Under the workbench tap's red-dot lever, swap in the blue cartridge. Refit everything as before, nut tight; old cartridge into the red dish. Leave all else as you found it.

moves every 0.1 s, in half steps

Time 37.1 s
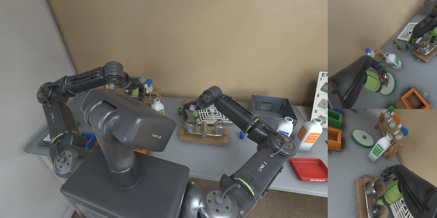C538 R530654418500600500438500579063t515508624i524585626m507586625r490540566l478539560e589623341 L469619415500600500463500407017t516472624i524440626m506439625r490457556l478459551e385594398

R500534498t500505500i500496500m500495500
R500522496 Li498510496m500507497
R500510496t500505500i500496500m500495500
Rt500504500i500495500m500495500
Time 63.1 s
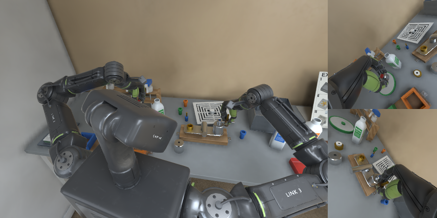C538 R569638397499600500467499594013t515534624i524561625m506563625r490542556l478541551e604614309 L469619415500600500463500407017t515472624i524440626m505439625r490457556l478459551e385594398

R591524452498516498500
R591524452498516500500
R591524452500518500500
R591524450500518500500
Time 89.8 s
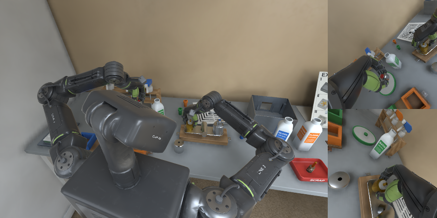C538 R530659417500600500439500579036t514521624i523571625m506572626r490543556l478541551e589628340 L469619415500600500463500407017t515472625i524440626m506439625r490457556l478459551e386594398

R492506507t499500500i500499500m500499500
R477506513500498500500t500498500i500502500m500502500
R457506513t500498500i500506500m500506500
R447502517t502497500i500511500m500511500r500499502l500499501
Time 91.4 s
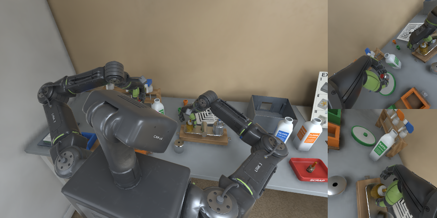C538 R526660420500600500438500579065t508501623i524582625m506582625r490540566l478539559e586628344 L469619414500600500463500407017t515472624i524440626m506439625r490457556l478459551e386594398

R453498507t511503501
R464498526t508508501
R481498541t503511500
R505496542t498513500
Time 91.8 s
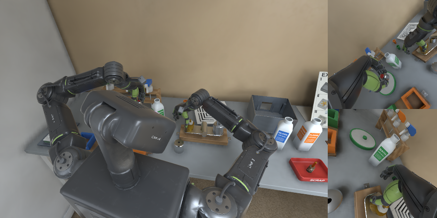C538 R519660425500600499438501579062t526505624i524582625m506582625r490540566l478539559e581628349 L468619415500600500463500407017t515472624i524440626m506439625r490457556l478459551e386594398

R528496534t495511500
R543498517t489507500
R550500497t487500500
R546500475t488492501
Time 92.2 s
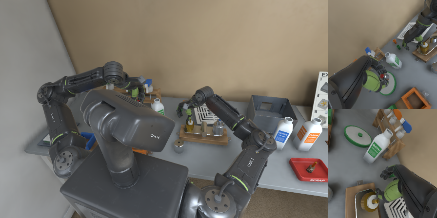C538 R526660429500600500438500579039t516528622i524582625m506582625r490540566l478539559e581628350 L468619415500600499463499407017t515472624i524440626m506439625r490457556l478459551e386594398

R529502458t491484501
R503502450t498479502
R477502454t505482501
R460500473t509490501
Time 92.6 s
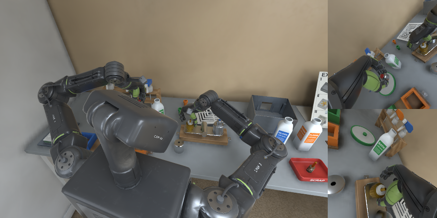C538 R527660420500600500438500579063t505503623i524582625m506582625r490540566l478539559e586629344 L469619414500600500463500407017t515472624i524440626m506439625r490457556l478459551e386594398

R454498495t512498501e485490519
R457498517t511504501e478490525
R472498534t506509501
R493498544t500512500
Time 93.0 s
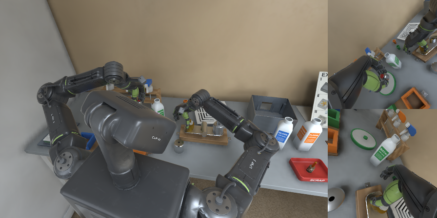C538 R519660424500600499438501579065t524502624i524582625m506582625r490540566l478539559e582628349 L468619415500600500463500407017t515472624i524440626m506439625r490457556l478459551e386594398

R515498543t495513500
R538498532t490511500
R559498518t488505500
R559500490t489498500
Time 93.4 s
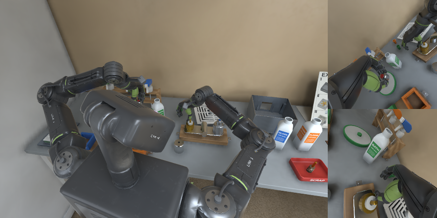C538 R525660430500600500438500579046t519520624i524582625m506582625r490540566l478539559e580628350 L468619415500600499463499407017t515472624i524440626m506439625r490457556l478459551e386594398

R543500459t492493500
R514500443t496491501
R481498447t500490501
R458496463t503493501
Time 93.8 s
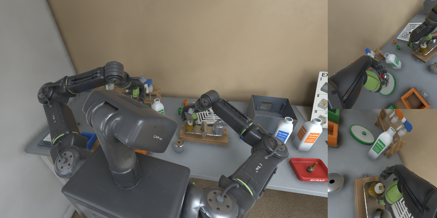C538 R528660420500600500438500579059t506508624i524582625m506582625r490540566l478539559e586629343 L469619415500600500463500407017t515472624i524440626m506439625r490457556l478459551e386594398

R447496485t507497501
R447498509t509503501
R458498529t509509501
R477498545t505514501
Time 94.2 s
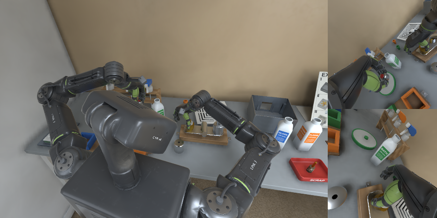C538 R519660423500600499438500579066t520501624i524582625m506582625r490540566l478539559e582629348 L469619414500600500463500407017t515472624i524440626m506439625r490457556l478459551e386594398

R503496552t499517500
R529498544t494513500
R554498527t492507499e504492498
R560500498t492500500
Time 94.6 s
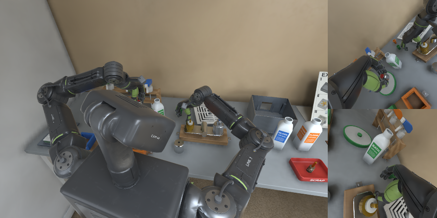C538 R525660431500600499438501579047t517519624i524582625m506582625r490540566l478539559e579628351 L468619415500600499463499407017t515472624i524440626m506439625r490457556l478459551e386594398

R552498467t494496500
R529498446t497493500
R500496436t500492500
R487498445t504504501i500495500m500495500
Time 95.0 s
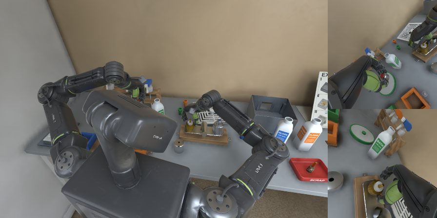C538 R530660420500600500438500578054t510513624i524581625m506582625r490540566l478539559e587629343 L469619415500600500463500407017t515472624i524440626m506439625r490457556l478459551e386594398

R494498466t506500501
R505498484i500495501m500495500
R504498494i500495500m500495500
Ri500495500m500495500
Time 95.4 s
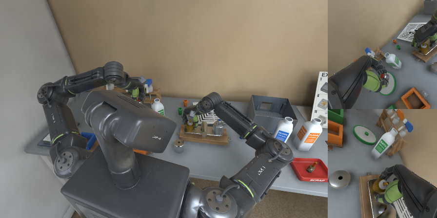C538 R530660417500600500438500579045t515514624i524574625m506575625r490540566l478539559e589630340 L469619415500600500463500407017t515472624i524440626m506439625r490457556l478459551e386594398

R500498498t500499500i500494500m500495500
Ri500498500m500495500
Rt500505499m500498499
Rt501511499i500496499m500496498r500500498l501501498
R502500496t501517497i499493498m500493497r500500497
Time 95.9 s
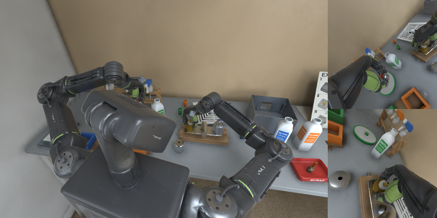C538 R530660417500600500438500578039t515519624i524572625m506573625r490540565l479539559e589630340 L468619415500600500463499407017t515472624i524440626m506439625r490457556l478459551e386594398

Rt501514498i499492499r500500497l501501497
Rt501515497i499490498m500490497r500500497
Rr500500497l500500498
R500498498500508500500t501523494i498486496m500485495r500500497l500500498
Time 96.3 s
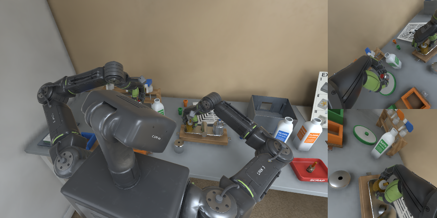C538 R530660417500600500439500579035t516521624i524571625m506572625r490540561l479540555e589630340 L468619415500600500463500407017t515472624i524440626m506439625r490457556l478459551e386594398

R500498498500520500500t502531490i498482495m500482494r500500497l500500498
R502498498500530500500t503532490l500501498
R502498498500534500500t504533489i498482495m499481493r500501497l500501498
R502498498502534500500t506533489l500501498e500488502
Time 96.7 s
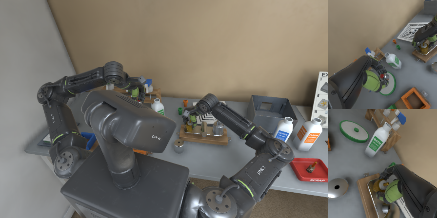C538 R530661417500600499457500590034t512521624i525569625m507572625r490541558l478541553e589629340 L468619415500600500463500407017t515472624i524440626m506439625r490457556l478459551e386594398

R504498498502534500500l500501498
R504496498500528500500t509533489r499501499
R504496498500520498500
R504496498500514498500
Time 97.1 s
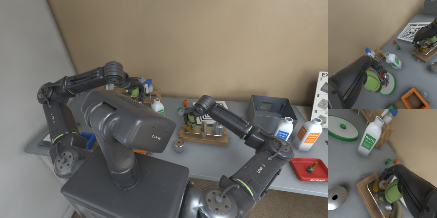C538 R530661417500600500472500596034t512522624i525569625m506572625r490542557l478542551e589627341 L468619415500600500463500407017t515472624i524440626m506439625r490457556l478459551e386594398

R504496496502512500500t510533489m499480493r500502499
R504496496502512500500
R504496498500514500500
R504496498500514500500
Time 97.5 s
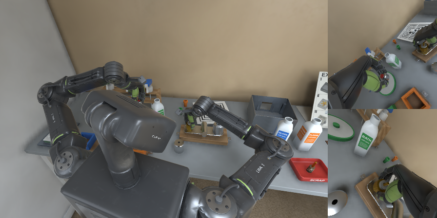C538 R530661417500600500481500598033t512522624i525569625m506572625r490543556l478542551e589627341 L468619415500600500463500407017t515472624i524440626m506439625r490457556l478459551e386594398

R504496498500512500500t511533489
R500498498500498500500 Lt501482495
hold
Rt512534489i496483495
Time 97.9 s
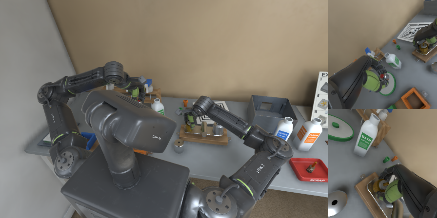C538 R530661417500600500480500598034t513522624i525569625m506571625r490543556l478542551e588627341 L469619415500600500463500407017t515472625i524440626m506439625r490457556l478459551e386594398

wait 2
Rt510528492i497486496m499484495
Rt504511498i499494499m500494498
Rt500499500i500501500m500501500
Rt500497500i500503500m500503500
Rt501496500i500505500m500504500
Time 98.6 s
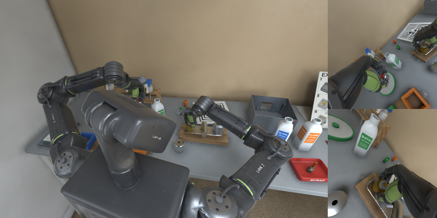C538 R530661417500600500480500598037t512520624i525571625m506573626r490543556l478542551e588627341 L468619415500600500463500407017t515472625i524440626m506439625r490457556l478459551e386594398

Rt502489500i499512500m500511500r500499502l500500502
Rt502491500i499510500m500508500r500498506l500499504
Rt502495500i499506500r500499504l501497504
Rt501500500r500498506l501498505
